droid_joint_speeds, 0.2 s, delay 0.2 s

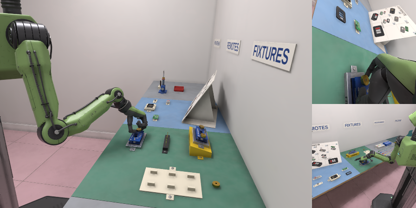R joints -3 19 118 -78 -1, 454 -295 28, 0 -34 -94, 100 3 -1, 17, tips 17 25 106, 17 69 108, 6 44 75, -10 41 66. Torso joints 710. Base. Camera -74 -1036 475, 61 72 -31, 77 -64 4

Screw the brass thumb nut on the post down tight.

[0.03, -0.01, -0.04, 0.03, 0.04, 0.88, 0.000, 0.000, 0.000, 0.000, 0.000, 0.000, 0.000, 0.000, 0.000, 0.000, 0.000, 0.000, 0.000, 0.000, 0.000, 0.00]
